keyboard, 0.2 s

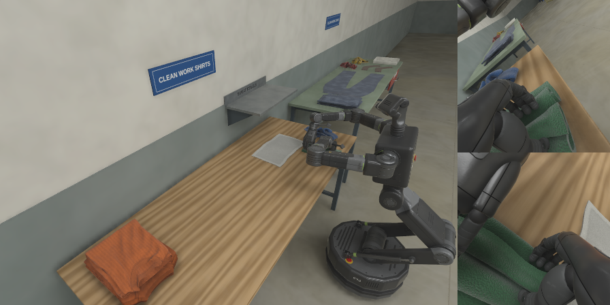R 566 1010 1649, 15 97 20, -59 25 -77, 46, tips 15 16 124, 21 78 125, 4 77 125, -12 77 122, -28 79 109. L 686 1012 1559, 15 97 20, -59 25 -77, 46, tips 15 -16 125, 21 -77 125, 4 -78 125, -13 -78 122, -27 -79 110. Base. Camera 1045, -3 53 85, 100 5 0

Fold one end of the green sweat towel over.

R> d5 r10 w6 k1 j1 x1 index 0 -1 0 L> d5 r10 w6 k1 j1 thumb -1 -1 -1
